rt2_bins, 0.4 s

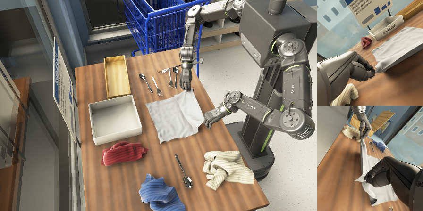R 404 -60 895, -4 18 -98, 46 88 14, 0, tips 9 36 104, 18 38 104, 4 43 108, -11 38 102, -24 40 92. L 395 191 895, 14 -12 -98, -99 -6 -14, 0, tips 12 -38 104, 18 -42 106, 4 -36 105, -10 -38 103, -23 -39 92. Base. Camera 789 919 1906, -14 -66 -74, -97 24 -3

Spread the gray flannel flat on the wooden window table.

0 97 128 96 116 130 137 253 128 128 128 128 128 128 128 128 128 128 128 128 128 128 128 95 128 97 132 138 133 255 128 128 128 128 128 128 128 128 128 128 128 128 128 128 128 128 128 128
